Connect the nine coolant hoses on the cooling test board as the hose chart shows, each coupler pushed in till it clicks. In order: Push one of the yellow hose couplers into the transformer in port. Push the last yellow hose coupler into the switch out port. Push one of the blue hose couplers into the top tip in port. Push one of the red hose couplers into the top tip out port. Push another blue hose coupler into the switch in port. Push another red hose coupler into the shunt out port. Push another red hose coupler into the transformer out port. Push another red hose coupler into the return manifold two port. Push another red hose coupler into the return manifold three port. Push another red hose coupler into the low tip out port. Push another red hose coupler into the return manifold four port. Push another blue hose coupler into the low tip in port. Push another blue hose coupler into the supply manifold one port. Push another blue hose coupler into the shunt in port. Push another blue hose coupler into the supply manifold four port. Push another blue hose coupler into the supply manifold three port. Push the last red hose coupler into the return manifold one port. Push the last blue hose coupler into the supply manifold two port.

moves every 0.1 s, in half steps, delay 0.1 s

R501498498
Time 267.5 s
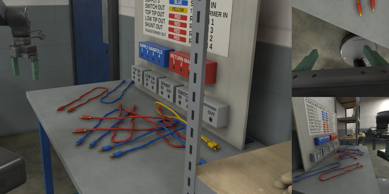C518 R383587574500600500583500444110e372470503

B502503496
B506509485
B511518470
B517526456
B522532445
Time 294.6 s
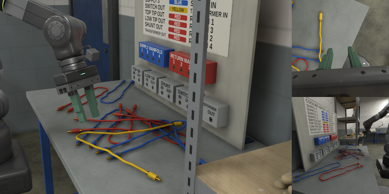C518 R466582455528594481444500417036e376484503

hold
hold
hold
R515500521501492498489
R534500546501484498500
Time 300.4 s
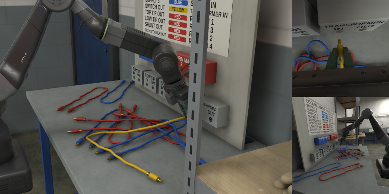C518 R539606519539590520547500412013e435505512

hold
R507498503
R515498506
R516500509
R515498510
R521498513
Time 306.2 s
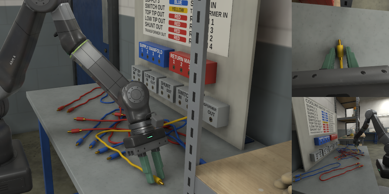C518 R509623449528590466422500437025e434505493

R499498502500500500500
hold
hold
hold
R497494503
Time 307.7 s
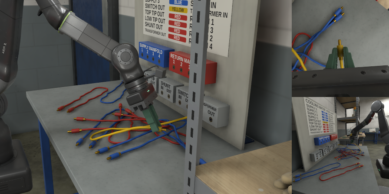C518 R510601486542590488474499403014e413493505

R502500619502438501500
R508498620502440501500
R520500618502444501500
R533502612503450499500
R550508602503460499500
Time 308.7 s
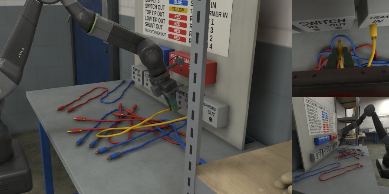C518 R528605536539590521547500412014e427500519

R498498499500500500500
hold
hold
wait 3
R509500506
R519500512
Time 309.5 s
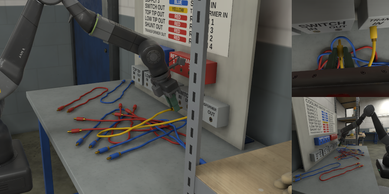C518 R528605536539590521547500412014e427501519

R523500513
R519498512
R521498513
R526496515501500498500
R528498517501500496500
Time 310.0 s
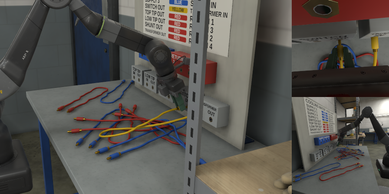C518 R534605539538590520547500412014e432504521

R529498518502500494500
R513498510
R498498499501500498500
R496498499
hold
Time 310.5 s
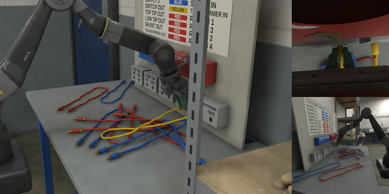C518 R537605541539590520547500412014e434506522

R496498500
hold
R496498500500498500516
hold
hold
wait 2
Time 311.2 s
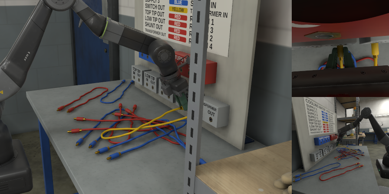C518 R537605541539590521547500412014e433505522

hold
R498494499
R487478499
R472460506
R449460536500494500500
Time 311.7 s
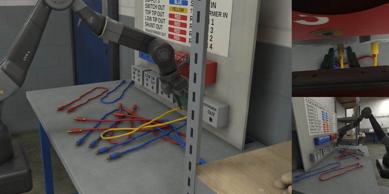C518 R535603541538590521547500412030e432504522

R430468567500488500500
R424482588500486500500
R425492597500486500500
R429500603500486500500
R431500604502486501500
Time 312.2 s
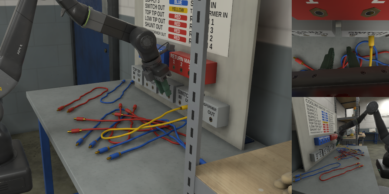C518 R518596559537590524556500417030e418497526

R434498607502484501500
R437498609502484501500
R437498609500486500500
R438498607501486498500
R438498607503484499500
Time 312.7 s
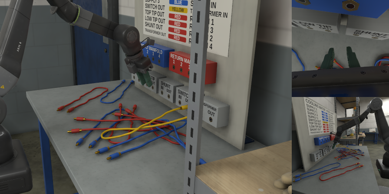C518 R500596589533590529567500426030e410496535

R440498607502484501500
R439498609502486501500
R440500607502486501500
R440498607500484500500
R440498607500484500500
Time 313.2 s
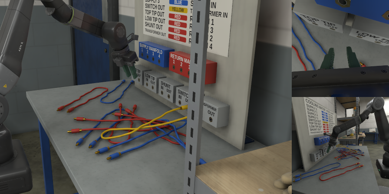C518 R484596620529590534577500436030e405499547

R444502609502484501500
R449506611502486501500
R459514613502486501500
R471522616503486499500
R485530614503486499500
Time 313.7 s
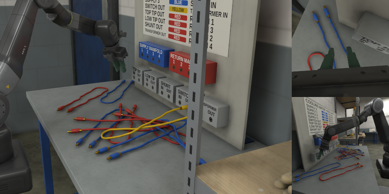C518 R470598652523590538585500447030e403508564

R494536614502486501500
R500542608502488501500
R500546597503490499500
R501542567503494499500
R503536536
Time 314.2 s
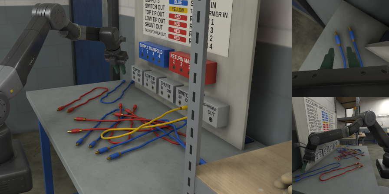C518 R468610683519590540591500458030e407530585

R502518512
R500504500500498500500
hold
hold
hold
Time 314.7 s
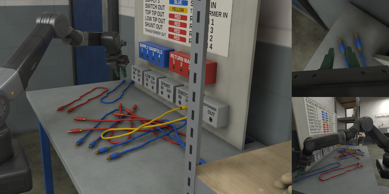C518 R468615688518590541591500459030e408537589

hold
R501498496
hold
R500498496
R500496496
hold
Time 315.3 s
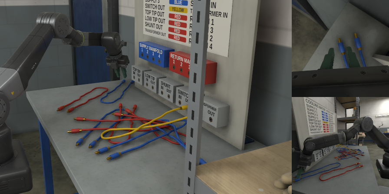C518 R468615688518590541591500459030e408537589

hold
R504512501503500499500
R509526506
R509530506
R505526504
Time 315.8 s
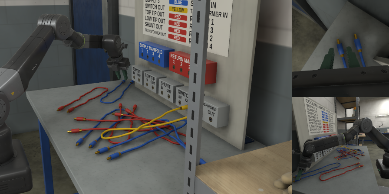C518 R470619689518589541591500459030e409539590

R501518503503500499500
R500508500
R499500497
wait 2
R499498497500500500471
hold
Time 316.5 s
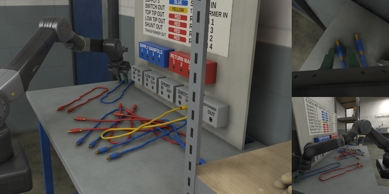C518 R470623689519589542591500459030e410541591

hold
hold
hold
hold
R495486496
R491464490500502500500
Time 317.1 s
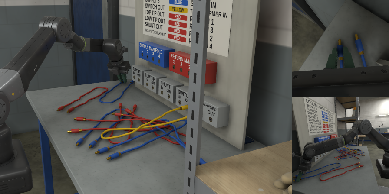C518 R470623689519589542591500459014e410541591

R473446476500506500500
R445444461500510500500
R425446446500514500500
R417454437500518500500
R420460430500522500500
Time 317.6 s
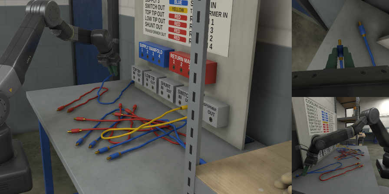C518 R457609680523588541587500451014e401525583

R426462421498524499500
R441464410497528501500
R464466402499532502500
R498474398500534500500
R534484399500534500500
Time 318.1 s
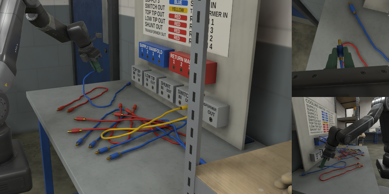C518 R441600656533588534571500430014e388505566

R563496411500532500500
R582502423498530499500
R593510444498524499500
R598518470500516500500
R587522494500510500500
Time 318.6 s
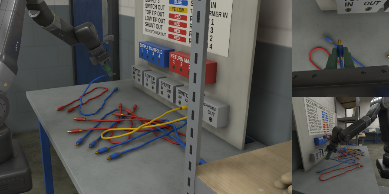C518 R462600636540588524550500414014e393500557

R565520511
R536512512501502498500
R513504505
hold
R499496497
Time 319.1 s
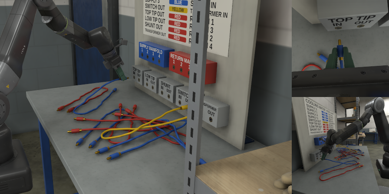C518 R474605638541588522547500412014e401506562

hold
R506498502
R515496510499500502500
R523496513
R522498511499500502500
R522498509
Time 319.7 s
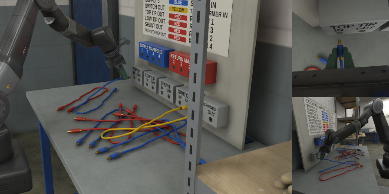C518 R477604640541589522547500412014e403508564

R526498510
R529496514501500498500
R530494516504500495500
hold
R502496501503498497500
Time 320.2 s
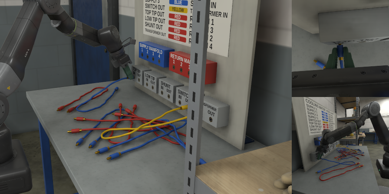C518 R483605643540589521547500412014e407512567

R493494497503498499500
R491494496
R493494495500500500500
hold
hold
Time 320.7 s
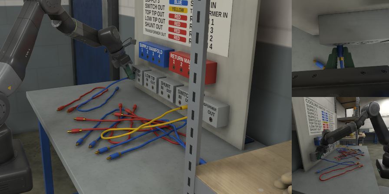C518 R483605643541589522547500412013e407511567

R499496497
hold
hold
hold
R499498497
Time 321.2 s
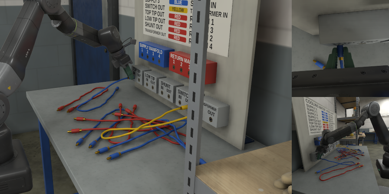C518 R483605643540589522547500412013e407512567

hold
hold
hold
R499498497500500500528
hold
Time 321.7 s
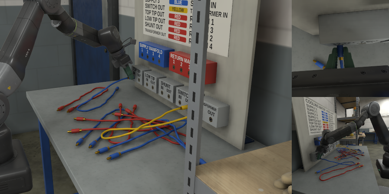C518 R483605643541589522547500412013e407512567

hold
hold
hold
hold
R497492497
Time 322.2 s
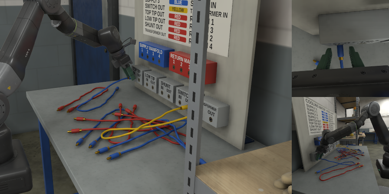C518 R483605643541589522547500412041e407512567

R487474490500498500500
R473450481500490500500
R461428467500470500500
R452416457500452500500
R449418450500438500500
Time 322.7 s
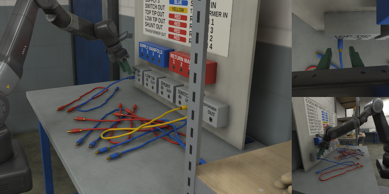C518 R478595639538589526557500418041e402505559

R450430448500430500500
R453448449500426500500
R455462452500426500500
R456476453502426501500
R457484451502424501500
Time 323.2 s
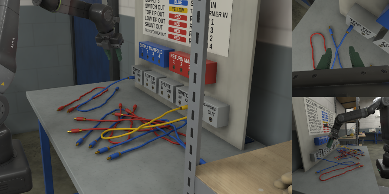C518 R465578626515588544595499469041e395492538

R459490451499424502500
R460496454499426502500
R460500454499426502500
R459500451499426502500
R458500453501426503500
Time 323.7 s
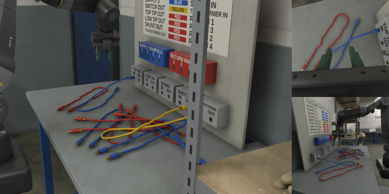C518 R453576613482588544592500539041e396491532

R460500454502424501500
R461502452500424500500
R459506451499426502500
R458514453499426502500
R461526452497426501500
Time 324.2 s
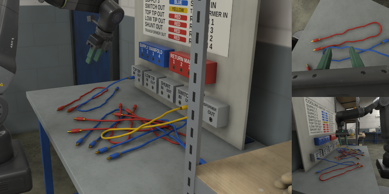C518 R442576601457587522544499590041e399492533

R459542451497426501500
R458558453499426502500
R460580454499430502500
R462598455499434502500
R467602459500440500500
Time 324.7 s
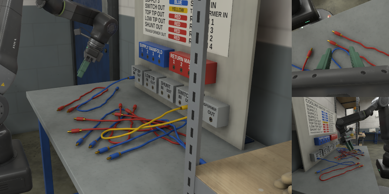C518 R431591588452587488475500597041e399494540

R471594465500452500500
R480574475500470500500
R490550483500486500500
R497522490
R499504497
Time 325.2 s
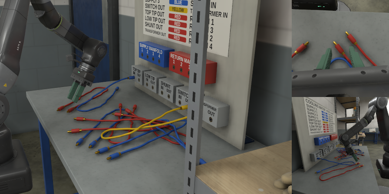C518 R424613580459586470441500581041e400499550

R498498499501500498500
hold
R499500497500496500493
R499502497500478500500
R499504497501458498500
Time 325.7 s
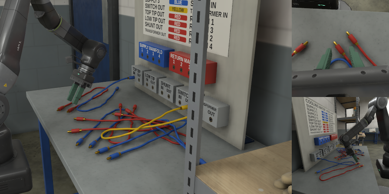C518 R424614580460586470439500580041e400499550

R494504498501452496500
R494502498501468498500
hold
R501498498
hold
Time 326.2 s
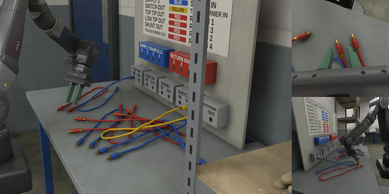C518 R424615580472587460419501558034e397499553

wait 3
R498500499
hold
hold
R499500497
R498512495
R497526490
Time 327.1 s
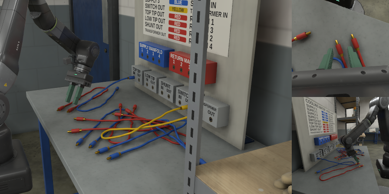C518 R423615580472587460419501558034e397499553

R497532490501500498500
R497528490
R497516492
hold
hold
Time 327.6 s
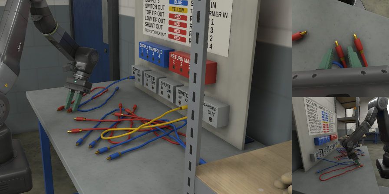C518 R423622578472587460419501558034e398501556

hold
R501500498500500500466
hold
hold
R498498499
hold
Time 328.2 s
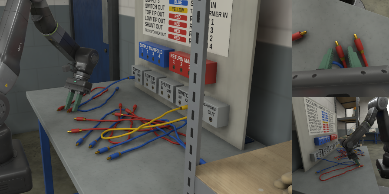C518 R423623578472587460419501558030e398502556

hold
R504488501500504500500
R510466506500512500500
R517456516500530500500
R527462524502554501500
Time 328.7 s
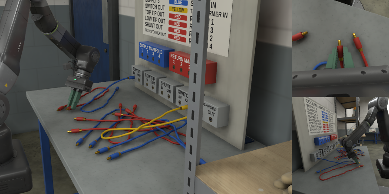C518 R424619579471587461421501562013e398501555

R533470530502570501500
R535478531500576500500
R535486531500576500500
R536488529500576500500
R534488529502576501500
